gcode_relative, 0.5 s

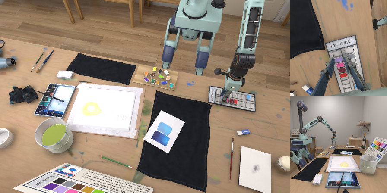R 511 246 37, 0 0 -100, -100 -1 0, 35. Base. Camera 1176 5 936, -52 -16 -84, -26 97 -2

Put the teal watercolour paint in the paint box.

G91 G1 X-5.6 Y-66.7 Z35.1 A0.1 B-0.2 C0.3 S35.2
